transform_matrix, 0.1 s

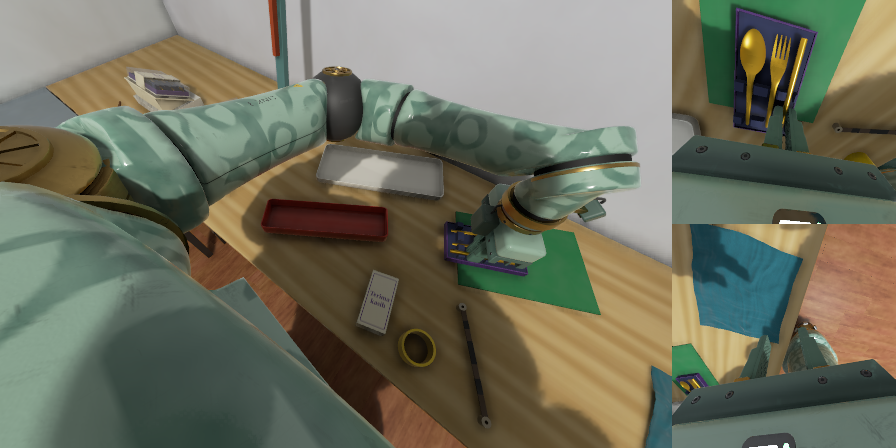R 402 -417 175, -1 0 -100, -81 -58 0, 40. L 553 3 34, -1 0 -100, -84 -55 1, 6. Base. Camera 253 49 422, 36 37 -86, 72 -69 0
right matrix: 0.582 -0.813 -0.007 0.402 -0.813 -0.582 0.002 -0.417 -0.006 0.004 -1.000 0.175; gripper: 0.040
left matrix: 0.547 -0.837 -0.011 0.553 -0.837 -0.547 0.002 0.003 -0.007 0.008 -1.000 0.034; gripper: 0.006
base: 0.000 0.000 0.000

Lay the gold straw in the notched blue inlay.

right matrix: 0.582 -0.813 -0.007 0.402 -0.813 -0.582 0.002 -0.416 -0.006 0.004 -1.000 0.175
left matrix: 0.547 -0.837 -0.011 0.553 -0.837 -0.547 0.001 0.003 -0.007 0.008 -1.000 0.029; gripper: 0.005
